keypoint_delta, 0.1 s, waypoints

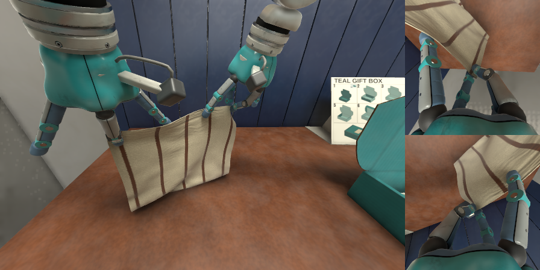R 72 94 313, -21 91 35, -48 -41 78, 0, tips 0 2 122, 76 0 122, 0 9 127, -75 0 122. L -136 99 187, -22 92 33, 49 40 -78, 0, tips 0 8 126, 83 0 119, 0 -4 127, -84 0 118. Base. Head 0 28. Camera 322, 0 47 88, 100 0 0

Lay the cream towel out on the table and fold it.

R518529483506503490502501498t500515489i500500500m500469479r500500500 L511530479498500502498500502t500477485i502500499m500532479r499500500 B500500500 E500505
